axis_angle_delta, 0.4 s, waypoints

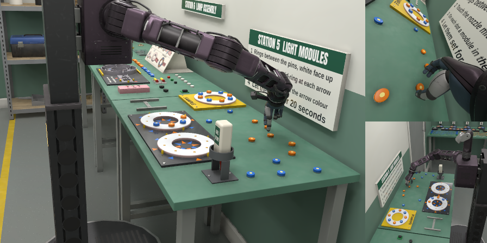R 577 -198 824, 0 0 -100, 48 88 0, 42, tips 12 12 104, 20 67 105, 5 67 105, -8 34 55, -17 33 50. Base. Camera -170 -1339 1303, 33 88 -34, 94 -34 4

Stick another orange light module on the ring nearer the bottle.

position: 1.1 -0.6 -1.7; rotation: 0.01 0.00 -1.00 1.5; gripper: 4.3; thumb: 0.0 0.0 0.0; index: 0.0 0.1 0.0; middle: 0.0 0.0 0.0; ring: 0.0 0.0 -0.1; little: 0.0 0.0 0.0
base: 0.0 0.0 0.0
